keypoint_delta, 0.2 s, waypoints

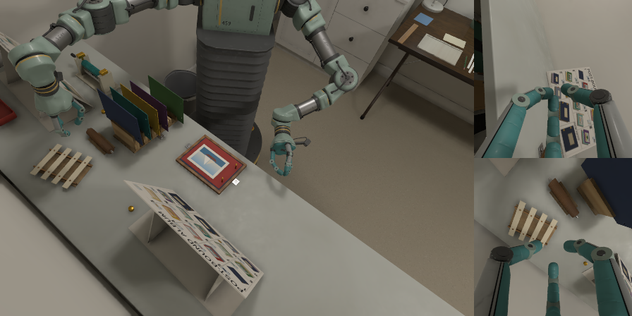R -430 756 595, 1 100 1, 93 0 -36, 39, tips 0 -28 147, 24 14 146, -23 14 146. L 275 876 554, -4 8 -100, 18 -98 -9, 9, tips 0 23 147, 7 -3 146, -7 -3 146. Base. Camera 968, 10 82 56, 99 -12 0

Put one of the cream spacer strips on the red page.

R498499500496500501504500498t500499500i500500500m500500500 L500499501499505500501496499t500500500i498500499m502500499 B527486510
